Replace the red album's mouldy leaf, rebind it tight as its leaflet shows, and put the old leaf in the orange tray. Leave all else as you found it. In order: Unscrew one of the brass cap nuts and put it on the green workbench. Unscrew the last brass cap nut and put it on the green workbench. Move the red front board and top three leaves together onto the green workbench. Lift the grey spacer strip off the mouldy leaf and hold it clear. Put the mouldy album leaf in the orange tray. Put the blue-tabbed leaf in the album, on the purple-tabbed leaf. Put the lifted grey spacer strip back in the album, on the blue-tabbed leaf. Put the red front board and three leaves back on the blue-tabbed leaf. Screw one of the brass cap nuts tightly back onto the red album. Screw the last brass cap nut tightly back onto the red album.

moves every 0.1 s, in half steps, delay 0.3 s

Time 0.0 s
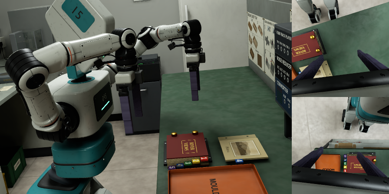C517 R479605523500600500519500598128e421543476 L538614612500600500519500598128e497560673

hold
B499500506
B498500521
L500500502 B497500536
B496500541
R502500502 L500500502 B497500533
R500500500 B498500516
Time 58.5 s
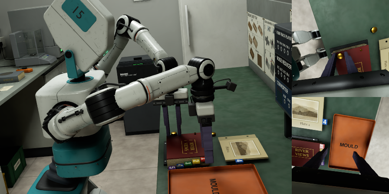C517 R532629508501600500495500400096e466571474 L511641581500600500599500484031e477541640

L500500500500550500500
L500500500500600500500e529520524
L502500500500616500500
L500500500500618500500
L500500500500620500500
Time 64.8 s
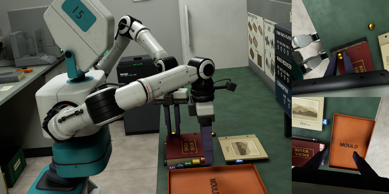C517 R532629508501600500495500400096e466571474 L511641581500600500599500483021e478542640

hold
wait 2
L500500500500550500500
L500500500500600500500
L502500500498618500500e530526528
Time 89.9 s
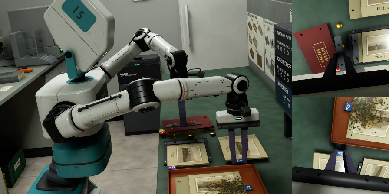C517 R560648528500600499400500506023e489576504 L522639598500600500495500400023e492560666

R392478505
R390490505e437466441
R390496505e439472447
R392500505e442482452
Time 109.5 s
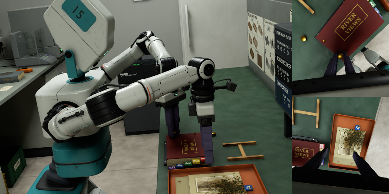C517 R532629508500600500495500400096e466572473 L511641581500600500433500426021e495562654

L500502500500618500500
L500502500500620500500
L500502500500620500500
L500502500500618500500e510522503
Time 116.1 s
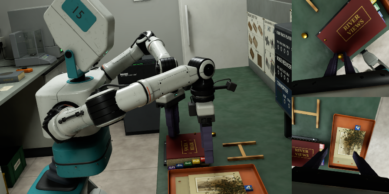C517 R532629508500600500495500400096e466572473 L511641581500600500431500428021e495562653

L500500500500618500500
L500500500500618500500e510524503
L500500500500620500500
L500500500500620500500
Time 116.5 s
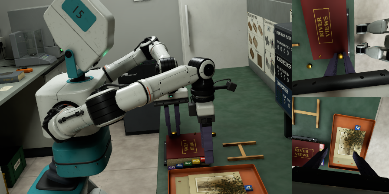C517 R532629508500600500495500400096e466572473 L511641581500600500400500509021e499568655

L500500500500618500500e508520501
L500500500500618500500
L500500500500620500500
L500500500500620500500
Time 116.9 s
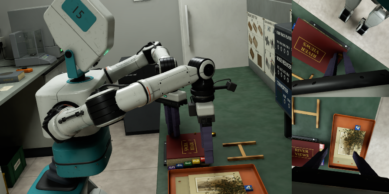C517 R532629508500600500495500400096e466572473 L511641581500600500454500589021e501575656

L500500500500620500500
L500500498500618500500e505516497
L500500498500618500500
L500500498500612500510
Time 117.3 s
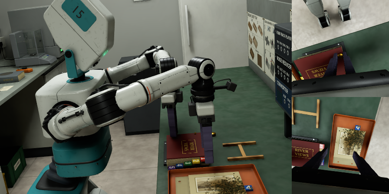C517 R532629508500600500495500400096e466572473 L511641581500600500531500595021e503579656

L500500498500570500500
L500500498500524500500
hold
hold
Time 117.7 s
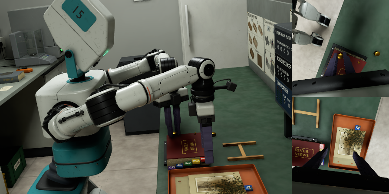C517 R532629508500600500495500400096e466572473 L511642581500600500591500541021e504583656

hold
L500500500500450500500
L500500500500400500500e494478501
L500500500500382500500
L500498502500382500500
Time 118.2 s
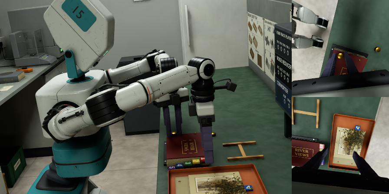C517 R532629508500600500495500400096e466572473 L511642581500600500593500538031e504584655

L500500502500382500500
L498500500500380500500
L500500498500380500500e492476499
L500500500500382500500
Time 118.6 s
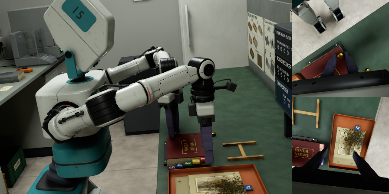C517 R532629508500600500495500400096e466572473 L511641581500600500537500593031e503579656

L500500500500382500500
L500500500500380500500
L500500500498380500500e490472501
L500500500498382500500
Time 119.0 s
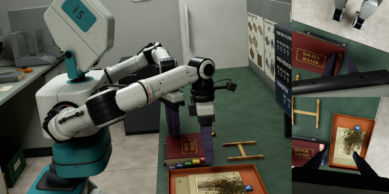C517 R532629508500600500495500400096e466572473 L511642581500600500450500587031e501575655

L500498500500382500500
L500500500500380500500
L500500500500380500500e484470496
L500500500500382500500
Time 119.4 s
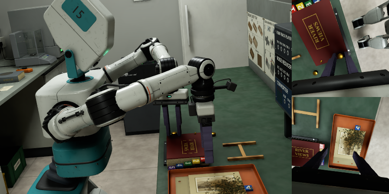C517 R532629508500600500495500400096e466572473 L511642581500600500401500515031e499569655

L500498500500382500500
L500500500500380500500
L500500500500380500500e479464489
L500500500500382500500
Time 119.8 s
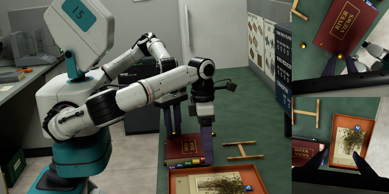C517 R532630508500600500495500400096e466572473 L511642581500600500427500431031e496563654

L498500500500382500500
L500500500500382500500
L500498500500382500500
L500500500500380500500
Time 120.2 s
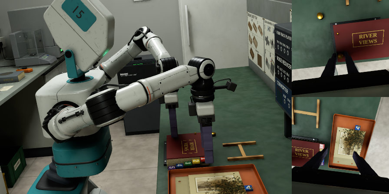C517 R532629508500600500495500400096e466572473 L511641581500600500509500400031e492556652

L500500500502380500500e466464471
L500500500502390500469
L500498500500432500500
L500500500500476500500
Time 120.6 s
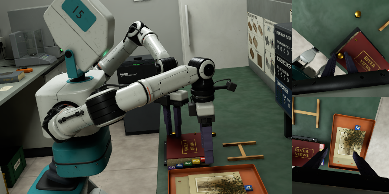C517 R532629508500600500495500400096e466572473 L511642581500600499583500445031e487550648

hold
L500500500
hold
hold
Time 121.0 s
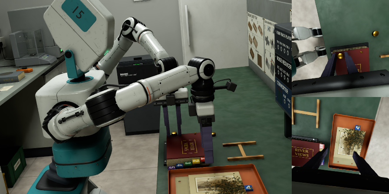C517 R532629508500600500495500400096e466572473 L511641581500600500600500495031e482545644

hold
L500500500500550500500
L500500500500600500500
L500500500498618500500
L500500500498618500500
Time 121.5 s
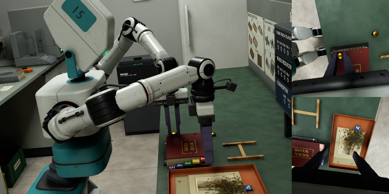C517 R532629508500600500495500400096e466572473 L511642581500600500600500490021e482545644

L500500500500618500500
L500500500500620500500
L500500500500620502500
L500500500500618502500e521530511
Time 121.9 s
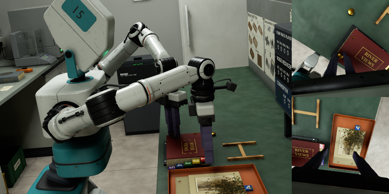C517 R532629508500600500495500400096e466572473 L511642581500600500556500417021e488552649

L500500500500618500500
L500500498500618500500
L500500498500618500500
L500500500500620500500
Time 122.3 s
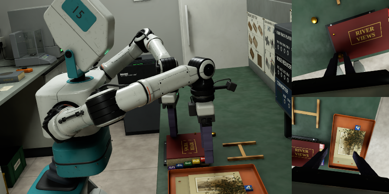C517 R532629508500600500495500400096e466572473 L511642581500600500470500405021e494559653

L498500500500620500500e511526508
L498500500500618502500
L498500500500618502500
L500500500500620502500e512524504
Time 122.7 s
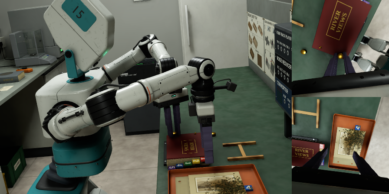C517 R532630508500600500495500400096e466572473 L511642581501600500406501465021e498566654

L500500500500620500500
L500500500500620500500
L500500500500618500500
L500500500500618500500
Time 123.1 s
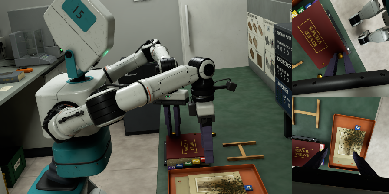C517 R532629508500600500495500400096e466572473 L511642581500600500414500551021e500572655

L500500500500620500500e506520499
L500500500500620500500
L500500500500618500500
L500500500500618500500e505514497
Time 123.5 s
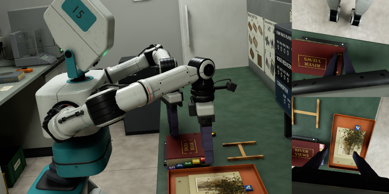C517 R532630508500600500495500400096e466572473 L511642581500600500486500599021e502577656

L500500500500620500500
L500500500500612500510
L500500500500570500500
hold
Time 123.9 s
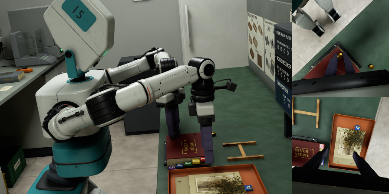C517 R532629508500600500495500400096e466572473 L511642581500600500569500572021e503581656

hold
L500500500500500500500
hold
hold
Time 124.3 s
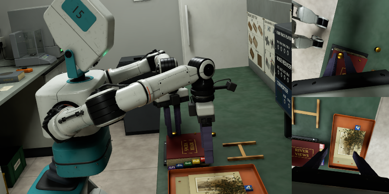C517 R532629508500600500495500400096e466572473 L511642581500600500593500537031e504584656

hold
L498500500500450500500
L500500500500400500500
L500500500500382500500e494478501
L500500500500380500500
L500498500500380500500
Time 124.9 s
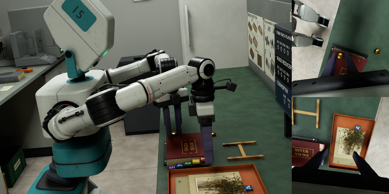C517 R532629508500600500495500400096e466572473 L511642581500600500580500560031e503583656

L500500500500382500500
L500500500500382502500e494480501
L500500500500382502500
L500500500500380500500
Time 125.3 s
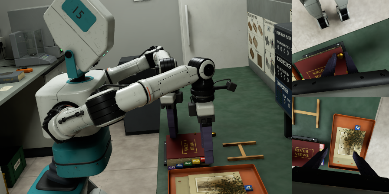C517 R532629508500600500495500400096e466572473 L511642581501600500514500599031e502579656

L500500500500380500500e490472501
L500500500500382500500
L500498500500382500500
L500500500500380500500
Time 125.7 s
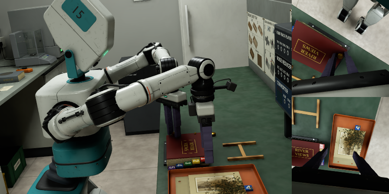C517 R532629508500600500495500400096e466572473 L511642581500600500432500573031e501575655

L500500500500380500500
L500500500500382498500e484468496
L498500500500382498500
L498500500500382500500
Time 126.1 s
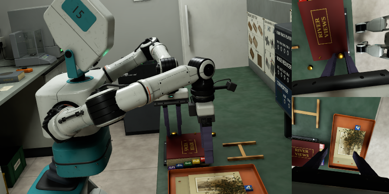C517 R532630508500600500495500400096e466572473 L511642581499600500400500492031e499569655

L500500500500380500500
L502498500500380500500e479466489
L500498500500382500500
L500500500500382500500
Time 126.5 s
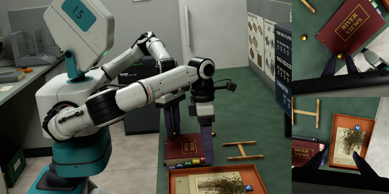C517 R532629508500600500495500400096e466572473 L511642581500600500444500417031e496563654

L500500500500382500500
L500500500500382500500
L500500500500380500500e469462478
L500500500500380500500
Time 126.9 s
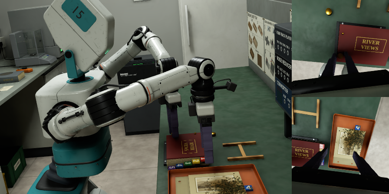C517 R532629508500600500495500400096e466572473 L511642581500600500530500405031e491556651

L500498500500390500469
L500500500500432500500
L500500500500476500500
hold
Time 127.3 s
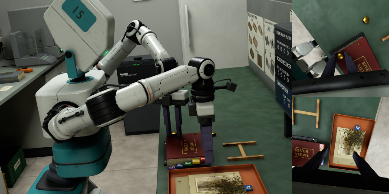C517 R532629508500600500495500400096e466572473 L511642581500600500594500465031e485548647

hold
hold
L500500500502550500500
L500500500502600500500
L500500500500618500500
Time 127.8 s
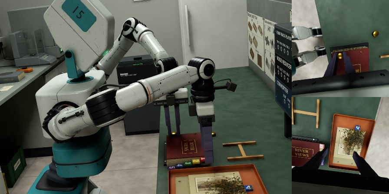C517 R532629508500600500495500400096e466572473 L511642581500600500600500495021e483546645

L500500500498618502500
L500500500500618502500
L500500500500620500500
L500500500500620500500
